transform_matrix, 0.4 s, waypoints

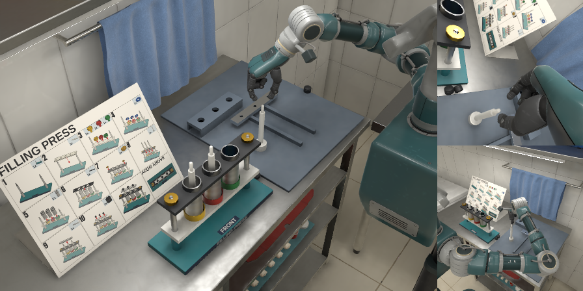R 497 -88 206, -1 0 -100, 65 76 -1, 16, tips 15 25 125, 15 68 125, 6 44 74, -10 40 66, -21 39 60. Base. Camera -121 808 1036, 48 -55 -68, -76 -65 -1
matrix: -0.759 0.651 -0.006 0.497 0.651 0.759 -0.004 -0.088 0.002 -0.007 -1.000 0.206; gripper: 0.016; thumb: 0.015 0.025 0.125; index: 0.015 0.068 0.125; middle: 0.006 0.044 0.074; ring: -0.010 0.040 0.066; little: -0.021 0.039 0.060
base: 0.000 0.000 0.000

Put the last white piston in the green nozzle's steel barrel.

matrix: -0.760 0.650 -0.008 0.497 0.650 0.760 -0.005 -0.092 0.002 -0.009 -1.000 0.157; gripper: 0.015; thumb: 0.015 0.027 0.125; index: 0.016 0.068 0.125; ring: -0.011 0.040 0.066
